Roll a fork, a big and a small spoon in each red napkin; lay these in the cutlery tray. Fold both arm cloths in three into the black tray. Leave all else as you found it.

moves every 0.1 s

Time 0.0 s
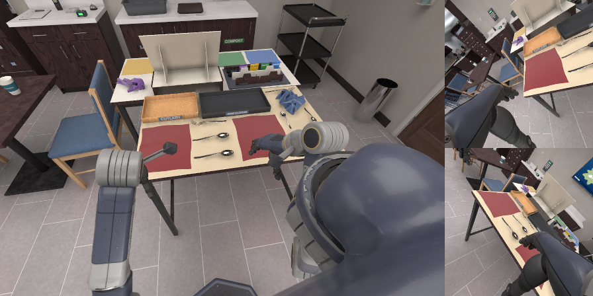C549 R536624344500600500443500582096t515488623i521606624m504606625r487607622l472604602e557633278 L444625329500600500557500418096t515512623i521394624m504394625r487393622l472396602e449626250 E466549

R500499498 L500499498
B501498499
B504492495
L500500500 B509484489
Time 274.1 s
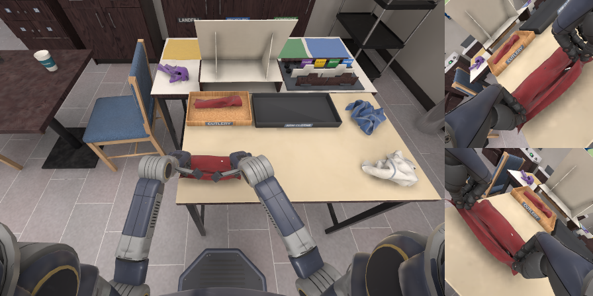C556 R515664335501600496477504597000t515540625i521552626m504549626r488547622l473549609e559634247 L468665336499600495481495402000t515461626i522449626m503453626r487453622l473451610e450633240 E500556

R500492507499500500500 L500493507499500500500
R500492507498500499500 L500494507498500500500
R500494507 L499494507498500500500
R500496509498500500500 L500495508498500501500
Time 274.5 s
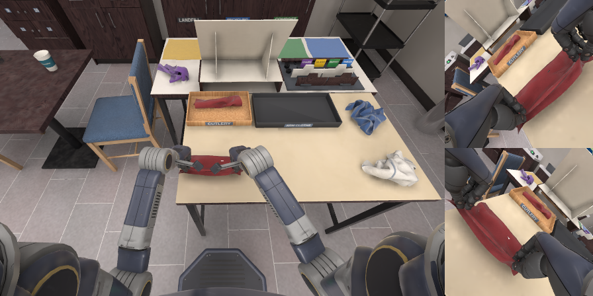C556 R515662338502600494477506597000t515540625i521552626m504549626r488547622l473549609e562633255 L468663339499600493481493402000t515461626i522449626m503453626r487453622l473451610e450634246 E500556

R500497510497500500500 L500497509497500501500
R500497510496500499500 L500498510496500501500
R500498510496500499500 L500498511496500501500
R500498510496500499500 L500498510496500501500
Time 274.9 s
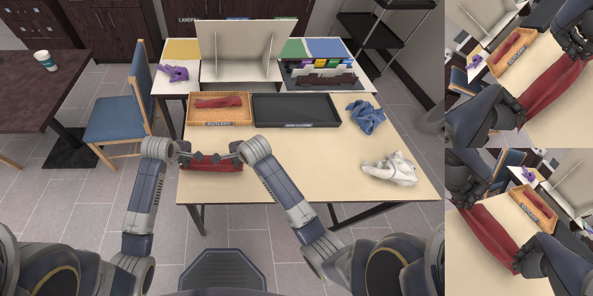C556 R515661343503599488477512597000t515540625i521552626m504549626r488547622l473549609e565631265 L468661344497599487481487403000t515461626i522449626m503453626r487453622l473451610e450633254 E500556

R500498509497500499500 L500498508497500500500
R500498506497500500500 L500498506498500500500
R500498503498500500500 L499499503
L500499501499500501500
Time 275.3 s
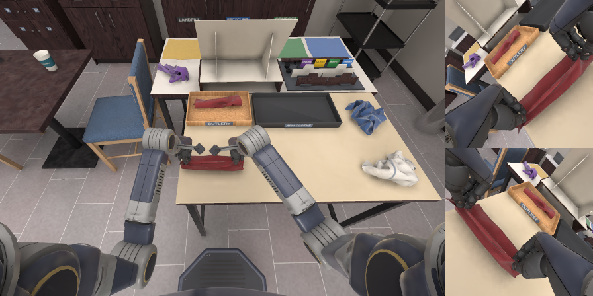C556 R515660346504599484477517596000t515540625i521552626m504549626r488547622l473549609e566629271 L468661347497599483481483403000t515461626i522449626m503453626r487453622l473451610e450633259 E500556

hold
L500499499500500500500
hold
hold
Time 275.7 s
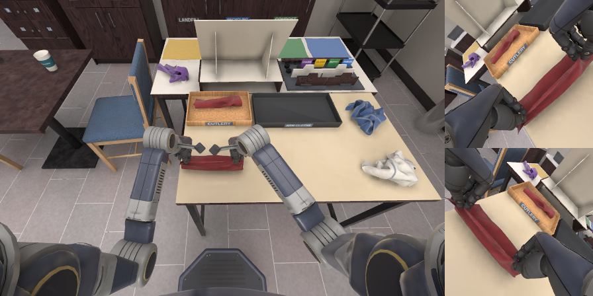C556 R515660346504599484477517596000t515540625i521552626m504549626r488547622l473549609e566629271 L468661347497598483481482403000t515461626i522449626m503453626r487453622l473451610e450633260 E500556

R500500500 L500500500
R500501502499500500500 L500501502499500500500
R501502505498500499500 L500501504498500500500
R501502507497500499500 L500501506497500501500
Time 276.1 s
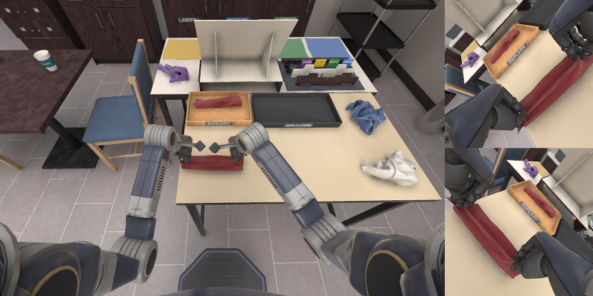C556 R515661348504598482478519596000t515540625i521552626m504549626r488547622l473549609e566629273 L468661349497598481481480404000t515461626i522449626m503453626r487453622l473451610e450632262 E500556

R500502508496500499500 L500502507496500501500
R500502509496500499500 L500502508496500501500
R500502509496500499500 L500502508496500501500
R500503508496500499500 L500502507496500501500
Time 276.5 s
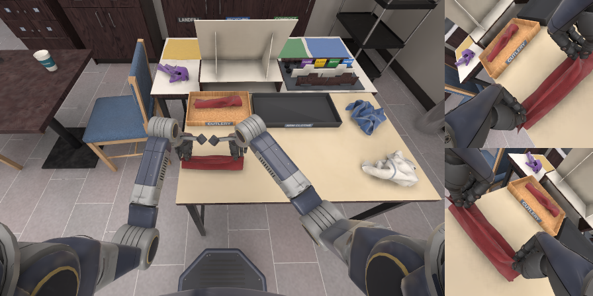C556 R515662352506597475478525594000t515540625i521552626m504549626r488547622l473549609e566626280 L468662352495597474482474405000t515461626i522449626m503453626r487453622l473451610e451631268 E500556

R500503508496500499500 L500502507496500500500
R500502508496500499500 L500502507497500500500
R500502508496500499500e501491516 L500502507497500501500
R500503508497500499500 L500503507497500501500
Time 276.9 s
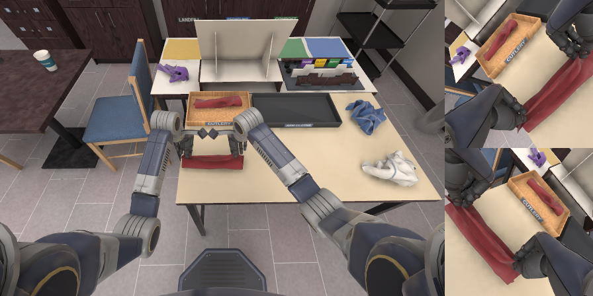C556 R515663356508595469478532592000t515540625i521552626m504549626r488547622l473549609e565622286 L468664355494595469482469407000t515461626i522449626m503453626r487453622l473451610e451629274 E500556

R500504507497500500500 L500504506497500501500
R500503507498500500500 L500504505
R500503507498500499500 L500503505498500500500
R500504506498500499500 L500503505497500500500
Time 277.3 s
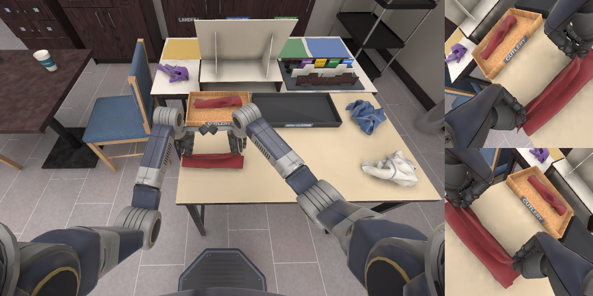C556 R515665359508593465479536591000t515540625i521552626m504549626r488547622l473549609e564619291 L468665358494594465482465408000t515461626i522449626m503453626r487453622l473451610e451627278 E500556

R500504506498500500500 L500503506497500501500
R500504507498500500500 L500504506498500501500
R500504507497500499500 L500504505498500501500
R500503506 L500504504498500500500
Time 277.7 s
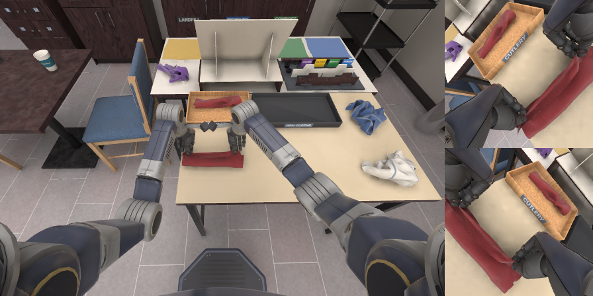C556 R514667362509592462479539590000t515540625i521552626m504549626r488547622l473549609e562617295 L468667361493592461483461410000t515461626i522449626m503453626r487453622l473451610e451625282 E500556

R501504506499500500500 L500503505499500500500
R500505505499500500500 L500503504
R500505504 L500504503
R501505504 L499505503500500500500
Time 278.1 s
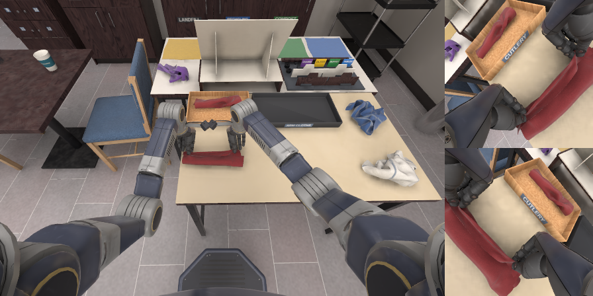C556 R515669364509591460479541589000t515540625i521552626m504549626r488547622l473549609e561615297 L468669363493592461483460410000t515461626i522449626m503453626r487453622l473451610e452624284 E500556

R501505504 L500505503
R500505504 L500504503
R500504503 L500504503
R500504503 L500504502
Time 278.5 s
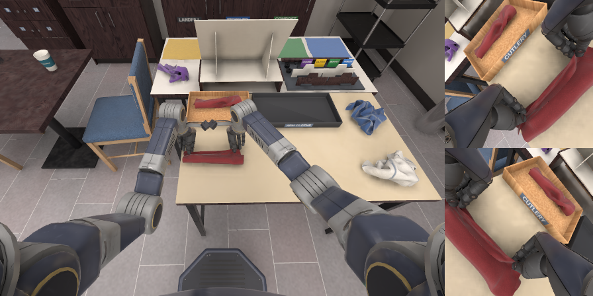C556 R514671366509591461479541589000t515540625i521552626m504549626r488547622l473549609e560614298 L468672364493592460483460410000t515461626i522449626m503453626r487453622l473451610e452623286 E500556

R501503502 L500502501
R501501501 L500501501
R500500500
hold
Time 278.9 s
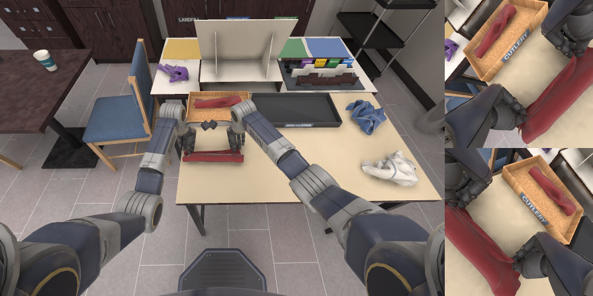C556 R514672367509591461479541589000t515540625i521552626m504549626r488547622l473549609e559614299 L468672365493592461483460410000t515461626i522449626m503453626r487453622l473451610e452623286 E500556

hold
hold
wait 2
R501498500 L499499500
R502497501t501514495i499490496m501497498r500501500l499501500 L499498501t501483495i498507497m501502498r500499500l500499500
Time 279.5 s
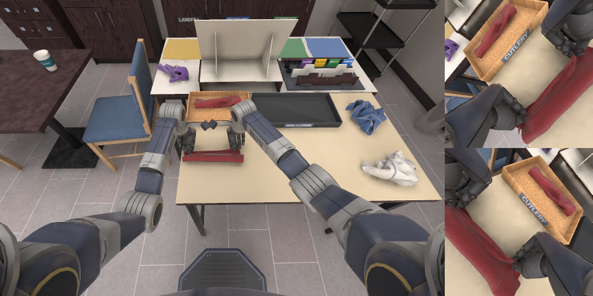C556 R514672367509591461479540589000t515540625i521552626m504549626r488547622l473549609e559613299 L468672365493592461483460410000t515461626i522449626m503453626r487453622l473451610e452623286 E500556

R502497502t501501498i500504500m500507499r500508500l499508500 L498496502t500497498i499497500m501493500r500492500l499494500
R502496502t500500499i500502499m500504499r500507500l500504499 L498495502i499496501m501495500r500494500l500496500
R502495502t500490500i500509499m500512500r500513500l500514500 L498495502t500507499i500489500m500487500r500488500l500489500
R502494501t499482500i500516499m500514501r500515500l500515500 L498495502t501515499i500480499m500484500r500486500l500486500
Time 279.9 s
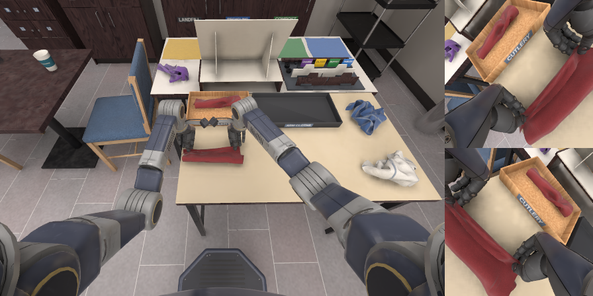C556 R515670369509591461479540589008t515535624i521559625m504559625r488559622l472560609e559613300 L467670367493592461483460410006t515464624i521443626m504442625r487442622l472442610e452622287 E500556

R501496500t500486500i500513500l501509500 L499496501i500487498m500487500l500489500
Rt500494500i500506500l501506500 Lt500508500i500493499r500493500l500492500
Ri500499500l500503500 Lt500501500l500495500
hold
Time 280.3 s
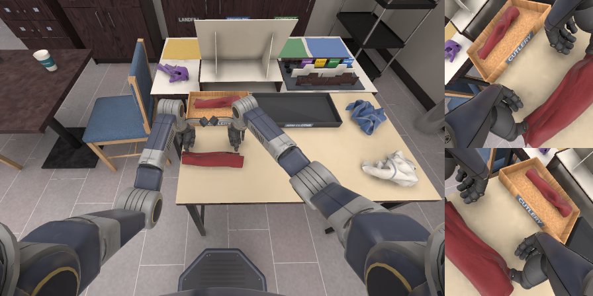C556 R515670369509591461479540589027t515526624i521568625m504567626r488568622l473569609e559612300 L467670367493592461483460410027t515475624i521432625m504433625r487433622l472431610e452621288 E500556

Ri500499500
R501499499 L500498499r500499500
R501497499501500500500 L500497499501500500500
R502494499503500501500 L499495499502500500500t500502500i500498500m500498500r500497500l500498500
R503491499504500501500 L499492499504500499500
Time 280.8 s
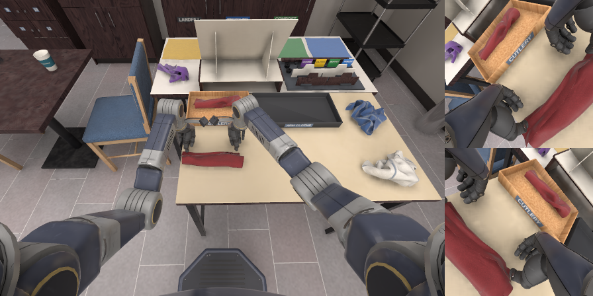C556 R516669369509592462479539590027t515526624i521567625m504568626r488568622l472570609e560613299 L467669367493592461483461410027t515474624i521432625m504432626r487432622l472430610e452622287 E500556

R504489499505500501500 L499489499506500499500t500504500i500496500m500496500r500497500l500496500
R505487500507500501500 L498487499507500499500
R508487499507500502500i500501500l500501500 L498487498507500499500t500505500i500496500m500495500r500496500l500495500
R514487498507500502500 L499488497507499499500m500497500
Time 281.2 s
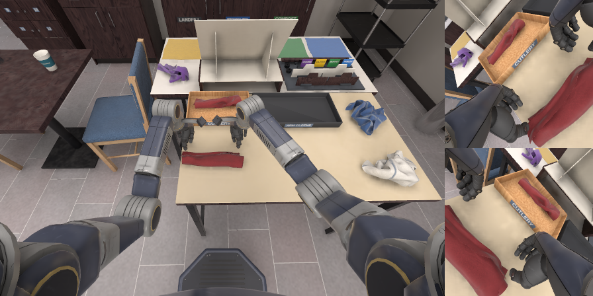C556 R518664370507596471478530593027t515526624i521567625m504568626r488568622l472570609e564616295 L466664367494596471482471406036t515478624i521428625m504427626r487428622l472425610e451624283 E500556

R520488496507499502500t500499500i500502500m500502500r500502500l500502500 L501489495507498499500t500506500i500495500m500495500r500494500l500495500
R526488495507499502500i500501500 L502490493507498499500
R530488495507499502500t500498500i500502500m500502500r500502500l500502500e517509480 L502490492507498499500t500506500i500494500m500495499r500495500l500495500
R532488495508499501500e516508480 L502490492507497499500m500496499r500496500l500496500
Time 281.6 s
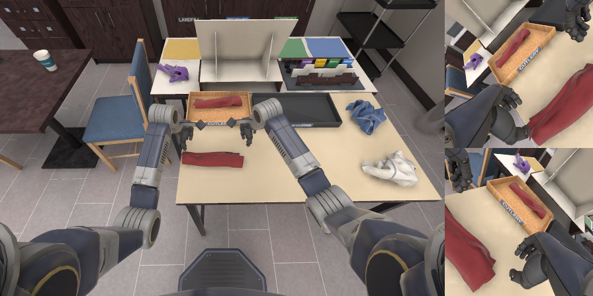C556 R527659369504598480477520595029t515525624i521569625m504569626r488570622l472572609e571621287 L467660366496598480484480403046t515484624i521423625m504423626r487422622l472420610e451627277 E500556

R532488495508499501500t500498500i500502500m500502500r500502500l500502500 L502491492507497499500t500505500i500495500m500495500r500495500l500495500
R531488495507499502500t500498500 L502491492508497499500t500504500i500496500m500495500r500495500l500496500
R530489495507499502500t500498500i500502500m500502500r500502500l500502500 L501491492508497499500t500505500i500495500m500495500r500495500l500495500
R529490495506499501500t500498500i500501500 L501492492507498499500t500505500i500495500m500495500r501496500l501498500
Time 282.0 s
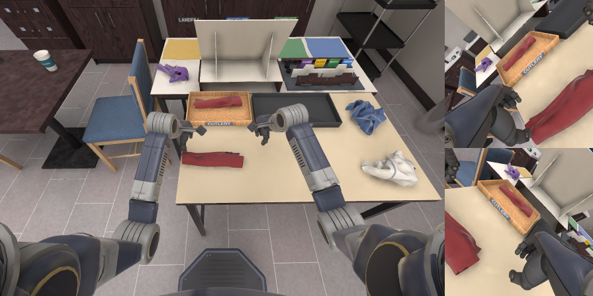C556 R542654368502600493475507597034t515523624i521571625m504572626r488572622l472574609e575625277 L467656363499600493489493401059t515490624i521416625m504416625r487415622l472413610e451630270 E500556

R524490495506499501500i500501500 L501492493506498499500t500504500i500496500m500496500r501496500l501498500
R517493497504500501500 L501494495504498499500t500503500l500498499
R510496498502500501500
R505498499 L500499499501500500500
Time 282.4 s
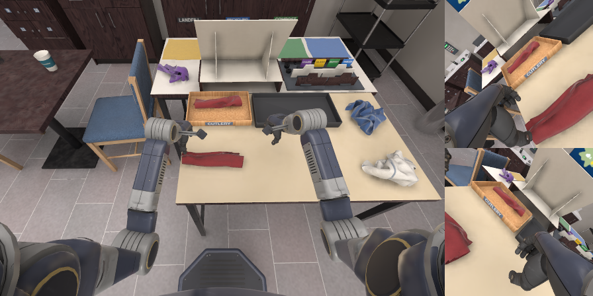C556 R550651367500600500474500597036t515522624i521572625m504572626r488573622l472575609e576627272 L468654362500600499492499400067t515494624i521412625m504412625r488411622l473413610e451632266 E500556

hold
hold
hold
hold
L503501496i500499500m500499500l499496499
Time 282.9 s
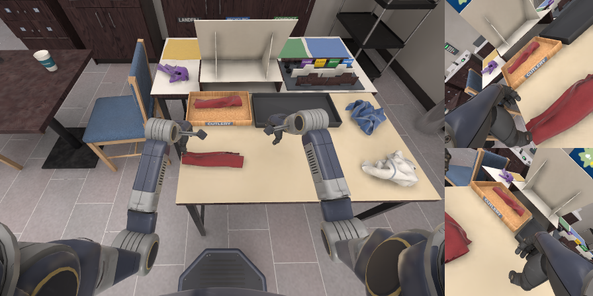C556 R551651367500600500474500597036t515522624i521572625m504572626r488573622l472575609e576627272 L468653362500600500491500400067t515495624i521412625m504412625r488411622l473413610e451632265 E500556

L507502493500499500500t500502500i500497500m500498500r500498500l499494498
L513504488
L518506485500499500500t500503500i500497500m500497500r500497500l500496498
L521507483500498500500
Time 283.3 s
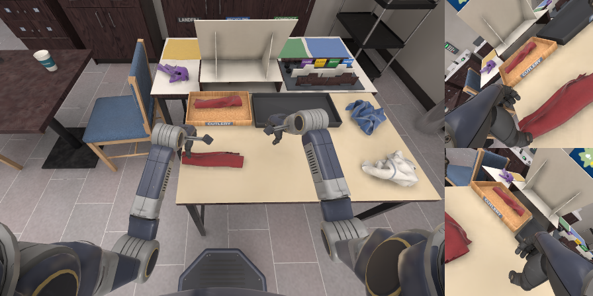C556 R551651367500600500474500597036t515522624i521572625m504572626r488573622l472575609e576627272 L473656357500600500493500400072t515496624i521409625m504410625r488409622l473409609e451632261 E500556

L522507483500498500500t500504500i500497500m500497500r500497500l500496498
L521507483500498500500l499495498
L521507483t500503500i500497500m500497500r500497500l499494498
L521507482500498500500t500502500r500497500
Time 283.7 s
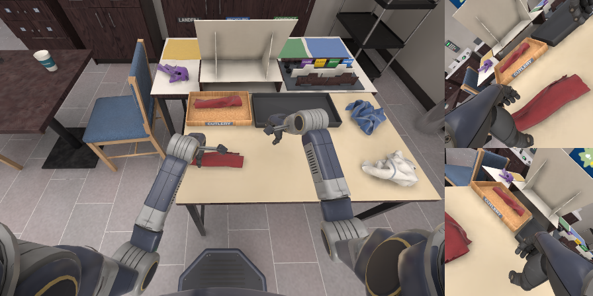C556 R551651367500600500474500597036t515522624i521572625m504572626r488573622l472575609e576627272 L483659351500600500496500400079t515500624i521406625m504407625r488406622l473407608e451633257 E500556

L521507482t500503500i500497500m500497500r500497500l499495498
L519507484500498500500
L518508486m500498500
L513509488r500499500
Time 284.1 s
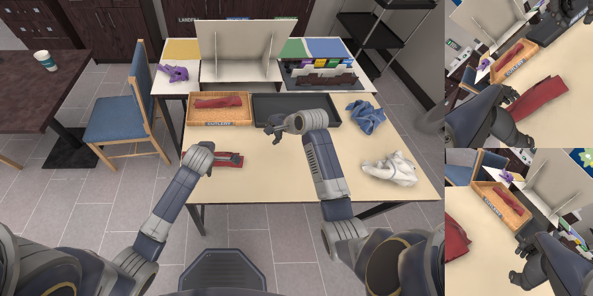C556 R551651367500600500474500597036t515522624i521572625m504572626r488573622l472575609e576627272 L492662344499600500498500400085t515503624i521403625m504404625r488403622l472402606e451634254 E500556

L508509492
L505509495
L504510495
L503510496
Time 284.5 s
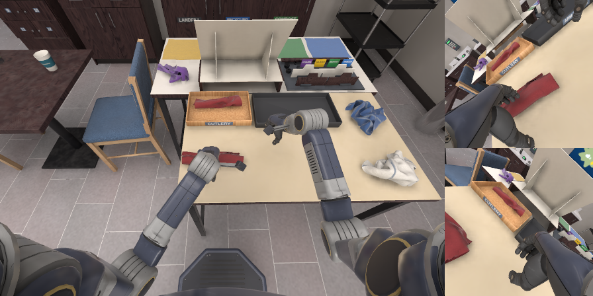C556 R551651367500600500474500597036t515522624i521572625m504572626r488573622l472575609e576627272 L495666341499600500498500400085t515503624i521403625m504403625r488403622l472402606e450634252 E500556

L502509497
L502507499
L501505501
L500502504
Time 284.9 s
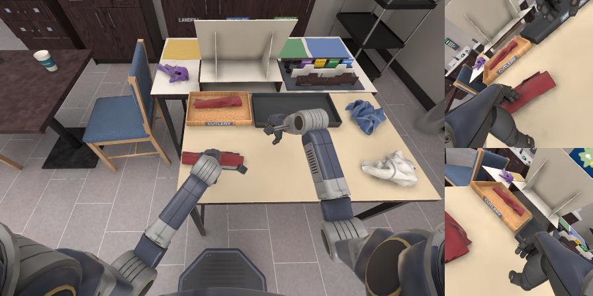C556 R551651367500600500474500597036t515522624i521572625m504572626r488573622l472575609e576627272 L496670341500600500498500400085t515503624i521403625m504403625r488403622l472402606e450634252 E500556

L499501506
L499500508
L499499508
L500499507
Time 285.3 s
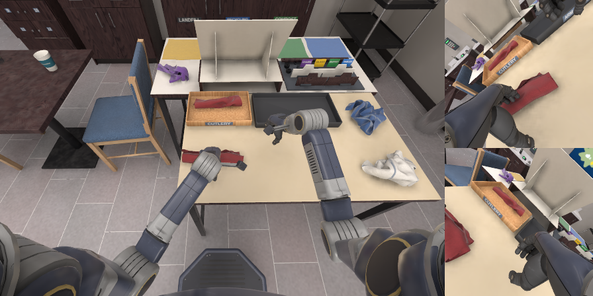C556 R551651367500600500474500597036t515522624i521572625m504572626r488573622l472575609e576627272 L496670345500600500498500400085t515503624i521403625m504403625r488403622l472402606e451633254 E500556

L500500506
L499500507
L499500507
L500500507i499500500
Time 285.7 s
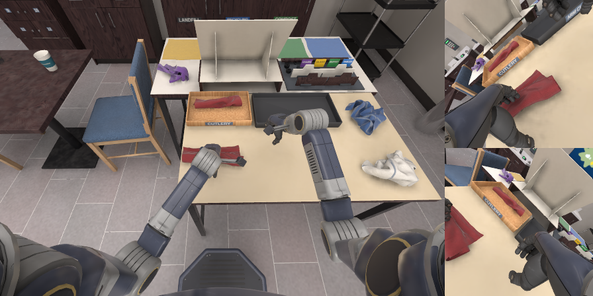C556 R551651367500600500474500597036t515522624i521572625m504572626r488573622l472575609e576627272 L496670348500600500498500400085t515503624i521403625m504403625r488403622l472402606e452633257 E500556

L500500506
L499501506
L499503505
L499503504
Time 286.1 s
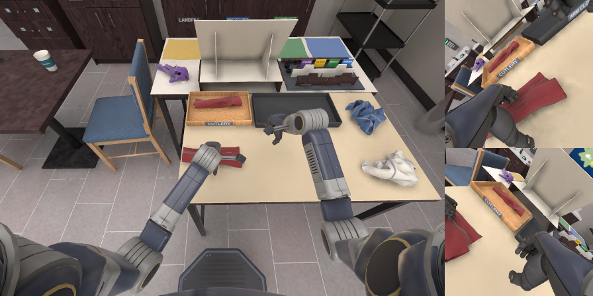C556 R551651367500600500474500597036t515522624i521572625m504572626r488573622l472575609e576627272 L495671351500600500498500400085t515503624i521403625m504403625r488403622l472402606e453633259 E500556

L499503504
L500503505
L500503505
L499503504
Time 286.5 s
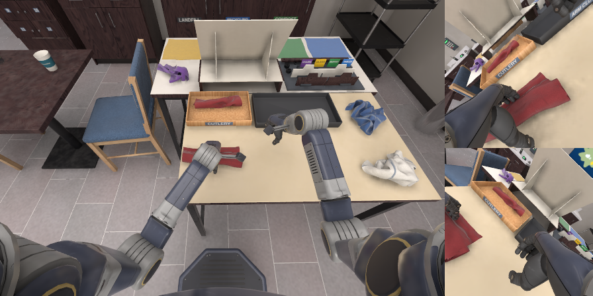C556 R551651367500600500474500597036t515522624i521572625m504572626r488573622l472575609e576627272 L496673353500600500498500400085t515503624i521403625m504403625r488403622l472402606e453632261 E500556

L499503503
L500502501
L500501500
hold
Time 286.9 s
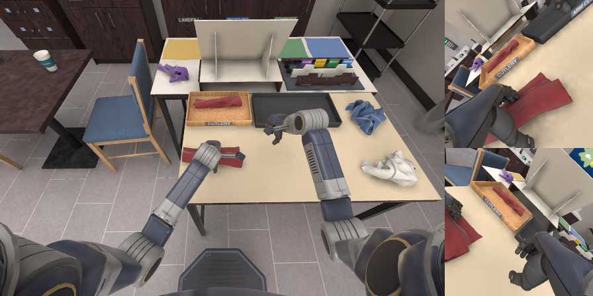C556 R551651367500600500474500597036t515522624i521572625m504572626r488573622l472575609e576627272 L495674354500600500498500400085t515503624i521403625m504403625r488403622l472402606e453632262 E500556

hold
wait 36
L499500500t500498500i500502500m500501500r500507500l500505502
Lt501494501i500504501m500502501
L499499501t500497500i500504500m500504500r500501500l500501501
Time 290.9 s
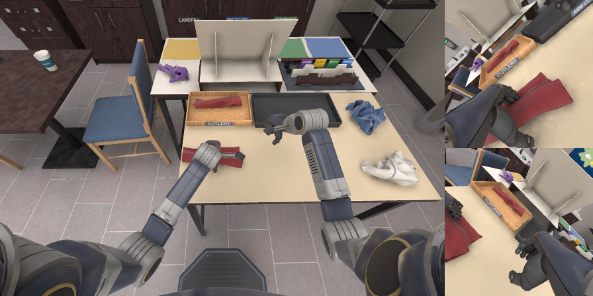C556 R551651367500600500474500597036t515522624i521572625m504572626r488573622l472575609e576627272 L495674355500600500498500400082t515501625i520405625m504404625r488408622l472406607e453632262 E500556

L500499502t500492500i501509500m500509500r500506500l501505502
Lt500490500i501510500m500512500r500510500l501509502
L499499501t500490500i500512500m500512500r500511500l500512501
L499499501t500490500i500510500m500511500r500510500l500510500
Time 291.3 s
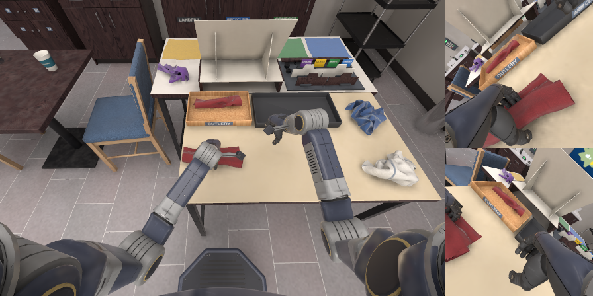C556 R551651367500600500474500597036t515522624i521572625m504572626r488573622l472575609e576627272 L495674356500600500498500400062t515492625i521415626m504415625r488416622l473414610e453632263 E500556

L499500501t500492500i500505500m500505500r500505500l500503500
L500500501t500498500i500503500m500504500r500503500l500502500
Lt500497500
Lt500496499i500504499r500506500l500507500
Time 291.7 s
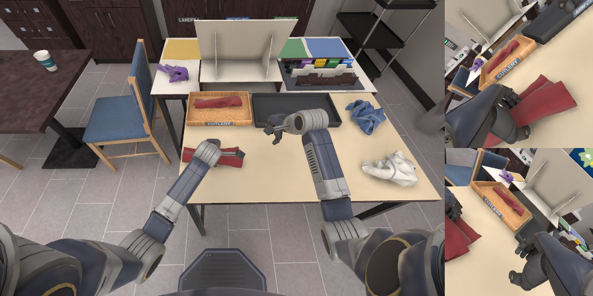C556 R551651367500600500474500597036t515522624i521572625m504572626r488573622l472575609e576627272 L495674357500600500498500400046t515485625i521423626m504423625r488422622l473421609e454632263 E500556

Lt501488498i500508499m500504499r500507500
Lt501483497i500511499m500506499r500507500l500506500
Lt501485497i500509499m500506499r500505500l500504500
Lt501489498i500507499m500506500r500506499l500505500
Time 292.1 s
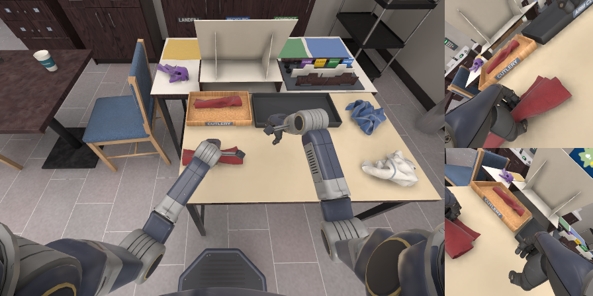C556 R551651367500600500474500597036t515522624i521572625m504572626r488573622l472575609e576627272 L495674357500600500498500400026t516472623i521433624m504428624r488429622l473428609e454632263 E500556

Lt500492498i500506499m500506499r500506499l500506500
Lt500494499i500506499m500505500r500506500l500505500
Lt500494499i500505499m500505500r500505500l500505500
Lt500495499i499505499m500504500r500505500l500504500
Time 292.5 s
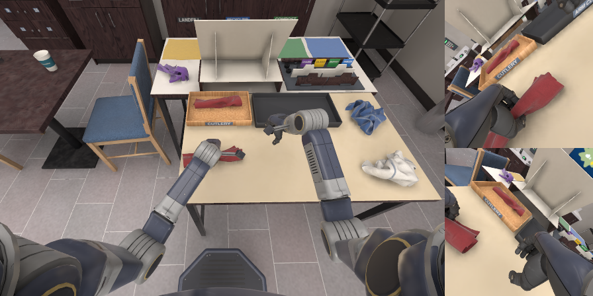C556 R551651367500600500474500597036t515522624i521572625m504572626r488573622l472575609e576627272 L495674356500600500498500400009t516462621i521440623m504436624r488436622l473435609e454632263 E500556

Lt500495499i499504500m500504500r500504500l500504500
Lt500495499i500504500m500503500r500504500l500503500
L499499500i500505499m500503499r500504500l500503500
Lt500494499i500506499m500503500r500504499l500503500
